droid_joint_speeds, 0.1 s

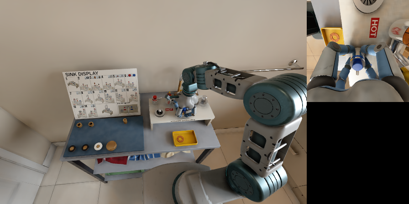R joints 83 -103 16 106 0 58 64, 428 -43 128, 0 0 -100, 71 -71 0, 30, tips 0 -24 157, 24 0 158, 0 25 157, -25 0 158. Torso joints 579. Base. Head -5 50. Camera 16 156 727, 64 -6 -77, -9 -100 0

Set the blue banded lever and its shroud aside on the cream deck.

[0.00, 0.00, 0.00, 0.00, 0.00, 0.00, 0.00, 0.78, 0.000, -0.028, 0.003, 0.025, 0.000, 0.003, 0.000, 0.025, 0.003, -0.028, 0.000, 0.002, 0.000, 0.000, 0.000, 0.00, 0.00, 0.00]
